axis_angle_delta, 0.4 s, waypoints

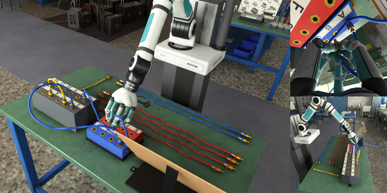R 714 60 135, 52 -9 -85, 85 -8 53, 13, tips 0 -16 142, 13 -7 146, 10 11 144, -8 9 145, -12 -5 145. Base. Camera 1290 560 798, -70 -44 -57, -57 82 6

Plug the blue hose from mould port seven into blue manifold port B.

position: 1.7 0.0 0.0; rotation: 0.36 -0.93 0.04 0.4; gripper: 0.0; thumb: 0.0 0.1 0.0; index: -1.6 0.8 -0.9; middle: -0.8 -0.8 -0.6; ring: 0.9 -1.0 -0.7; little: 1.4 0.6 -0.8
base: 0.0 0.0 0.0
